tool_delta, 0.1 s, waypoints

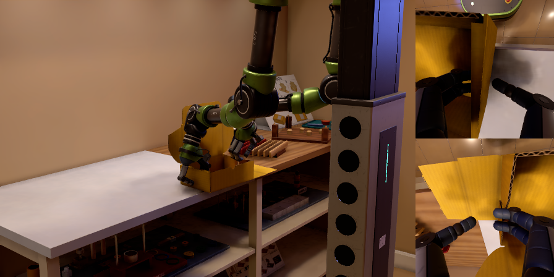R 127 504 1975, -11 97 21, -68 8 -72, 26, tips 0 -22 129, 12 21 131, -12 21 131. L -47 543 1792, 14 97 19, -69 24 -68, 22, tips 0 20 129, 12 -19 130, -12 -19 130. Base. Camera 563, 0 21 98, 100 1 0

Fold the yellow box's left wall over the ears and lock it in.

R501500503501500500501t500501500i500501501m500502501 L500494472499500500504t500502500i500498501m500498500 B500500500
